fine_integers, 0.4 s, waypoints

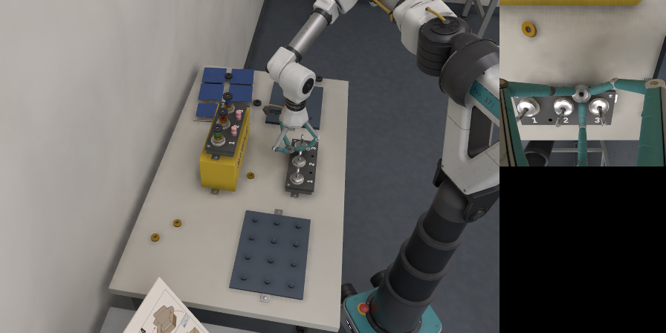R 255 -433 24, 0 0 -100, -87 -50 0, 27, tips 0 -21 166, 17 9 167, -16 9 167. Base. Camera 743 461 1063, -25 -63 -74, -94 35 2
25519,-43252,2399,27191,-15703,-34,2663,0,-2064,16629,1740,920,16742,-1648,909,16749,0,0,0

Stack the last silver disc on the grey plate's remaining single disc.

25402,-43217,1973,27208,-15718,22,1207,0,-1565,16335,1352,637,16564,-1340,535,16594,-22,-58,8
